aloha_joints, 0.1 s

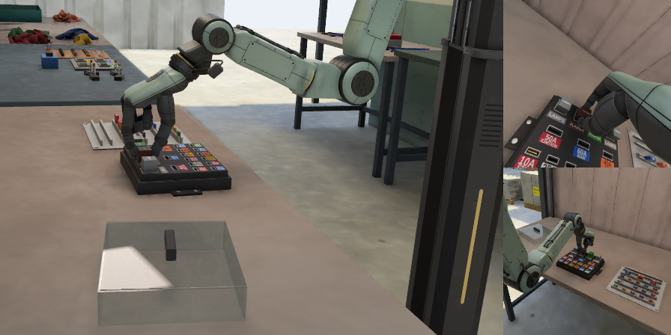R joints -24 10 103 -6 -73 8, 600 229 919, 4 1 -100, 96 26 5, 9, tips 20 37 148, 21 76 150, 9 54 76, -14 52 68. Torso joints 726. Base. Camera 414 1462 1269, -2 -96 -29, -100 1 6
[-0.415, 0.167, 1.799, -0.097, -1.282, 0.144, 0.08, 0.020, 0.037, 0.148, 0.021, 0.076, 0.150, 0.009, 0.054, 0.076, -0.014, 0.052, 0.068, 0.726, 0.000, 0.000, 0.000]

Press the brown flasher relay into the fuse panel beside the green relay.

[-0.414, 0.160, 1.761, -0.097, -1.248, 0.146, 0.00, 0.024, 0.065, 0.138, 0.026, 0.047, 0.139, 0.009, 0.054, 0.077, -0.014, 0.052, 0.068, 0.725, 0.000, 0.000, 0.000]
